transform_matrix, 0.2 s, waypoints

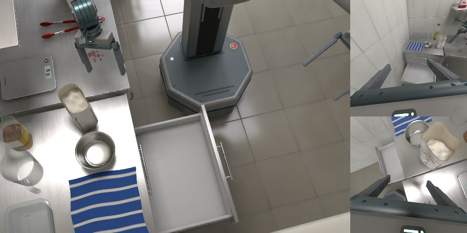R 342 -572 1059, 37 7 -92, -43 -87 -24, 128. L 661 74 1297, 30 -82 -48, -93 -36 4, 128. Camera 1046 -505 2319, -34 10 -93, 24 97 2
right matrix: 0.824 -0.426 0.375 0.342 -0.483 -0.873 0.069 -0.572 0.298 -0.238 -0.925 1.059; gripper: 0.128
left matrix: 0.208 -0.932 0.298 0.661 -0.437 -0.361 -0.824 0.074 0.875 0.042 -0.482 1.297; gripper: 0.128

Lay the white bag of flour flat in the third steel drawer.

right matrix: 0.704 -0.679 0.206 0.344 -0.618 -0.730 -0.292 -0.611 0.348 0.078 -0.934 0.991
left matrix: 0.208 -0.932 0.298 0.661 -0.436 -0.361 -0.825 0.074 0.876 0.042 -0.481 1.297
